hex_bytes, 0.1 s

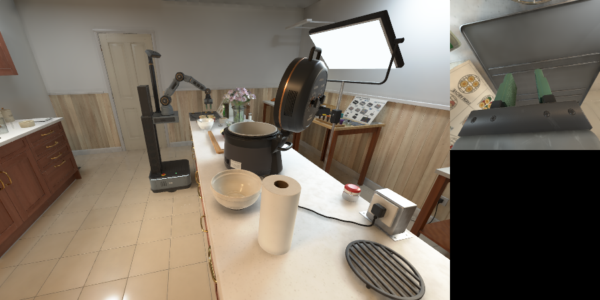R -199 421 2247, 0 100 0, -97 0 -23, 36. Base. Camera 545, 0 40 92, 100 1 0

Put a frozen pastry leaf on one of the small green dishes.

6E87F983F8008008009D0800800800
